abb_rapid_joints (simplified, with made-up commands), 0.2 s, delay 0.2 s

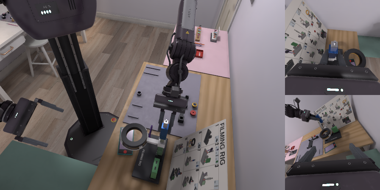R joints 95 88 -146 129 6 6 -102, 381 -164 291, 50 71 -50, 60 -70 -39, 110. L joints 76 62 -107 101 -18 -3 -105, 561 177 256, 50 -50 -71, -71 -70 -1, 23. Torso joints 936. Base. Camera 807 -78 833, -56 35 -75, 50 86 3
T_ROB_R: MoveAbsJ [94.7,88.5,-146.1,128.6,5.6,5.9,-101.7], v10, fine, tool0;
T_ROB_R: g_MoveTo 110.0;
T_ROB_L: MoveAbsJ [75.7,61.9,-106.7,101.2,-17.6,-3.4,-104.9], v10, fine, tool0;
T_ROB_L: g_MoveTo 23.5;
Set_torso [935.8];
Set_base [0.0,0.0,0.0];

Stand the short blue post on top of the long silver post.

T_ROB_L: MoveAbsJ [75.2,61.4,-106.8,100.4,-17.1,-3.2,-105.1], v20, fine, tool0;
T_ROB_L: g_MoveTo 9.8;
Set_base [-0.2,0.1,0.0];
